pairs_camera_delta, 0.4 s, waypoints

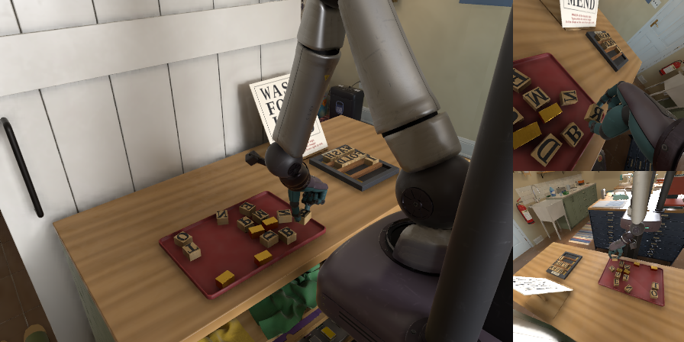R 115 103 973, 4 87 49, 57 -42 70, 18, tips 15 24 124, 14 70 125, 7 44 63, -10 42 57, -22 41 51. Base. Camera 636, -3 -87 -49

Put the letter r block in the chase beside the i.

position x=+52 y=-57 z=+52 rotation rx=-0.6 ry=-13.8 rz=-7.9 grip=-15 thumb thumb_x=+1 thumb_y=+12 thumb_z=-3 index index_x=+2 index_y=-12 index_z=-3 middle middle_x=+0 middle_y=+0 middle_z=+0 ring ring_x=+0 ring_y=+2 ring_z=-1 little little_x=+1 little_y=-1 little_z=+1 | base forward=+0 left=+0 turn_left=+0.0
